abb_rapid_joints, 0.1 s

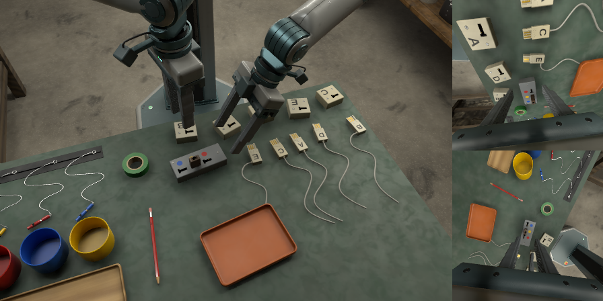R joints 110 17 -104 76 -69 87 -55, 684 -67 205, 0 0 -100, -93 -36 0, 37. L joints 101 31 -111 98 -74 45 -17, 656 33 78, 12 -48 -87, 97 23 0, 78. Torso joints 643. Camera 1198 -74 770, -58 11 -81, 19 98 -1
T_ROB_R: MoveAbsJ [110.1,16.5,-104.5,76.1,-69.4,86.6,-54.7], vmax, fine, tool0;
T_ROB_R: g_MoveTo 37.1;
T_ROB_L: MoveAbsJ [101.0,30.7,-111.5,97.6,-74.1,44.6,-17.0], vmax, fine, tool0;
T_ROB_L: g_MoveTo 77.8;
Set_torso [642.9];

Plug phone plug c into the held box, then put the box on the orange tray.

T_ROB_R: MoveAbsJ [110.1,16.5,-104.5,76.2,-69.4,86.5,-54.7], vmax, fine, tool0;
T_ROB_L: MoveAbsJ [100.1,30.6,-112.0,97.9,-75.4,43.0,-15.5], vmax, fine, tool0;
